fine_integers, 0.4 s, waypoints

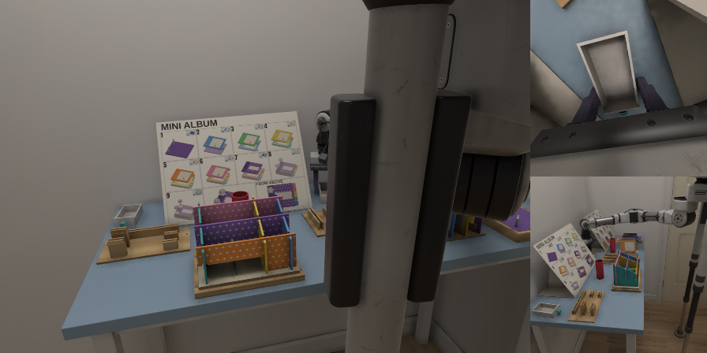R 873 20 16, 1 1 -100, 17 99 1, 59. Base. Camera -127 257 443, 94 -4 -34, -6 -100 -5
87271,1972,1649,2646,31185,182,5891,0,0,0

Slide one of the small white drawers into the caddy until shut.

87265,1975,1644,2647,31187,185,5441,1,-2,-1
